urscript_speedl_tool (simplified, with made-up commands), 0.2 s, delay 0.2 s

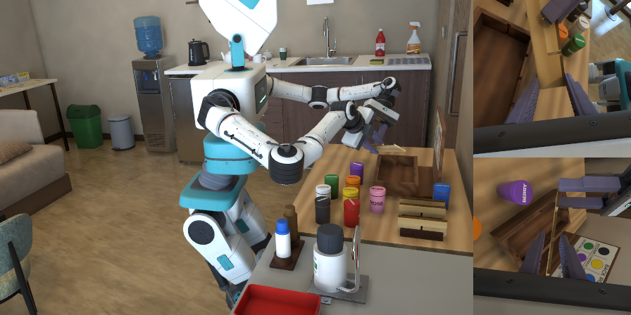R 432 497 1344, 57 64 51, 53 -76 37, 28. L 431 535 1452, -49 70 -52, -83 -55 4, 49. Base. Camera 1459, -3 35 94, 100 8 0

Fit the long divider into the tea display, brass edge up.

right: speedl(in_tool([0.000, 0.000, 0.000, -0.01, 0.01, 0.02]), a=5)
right: rq_move(255)
left: speedl(in_tool([0.000, 0.000, 0.000, 0.00, 0.00, 0.00]), a=5)
left: rq_move(177)
set_base([0.000, 0.000, 0.00])
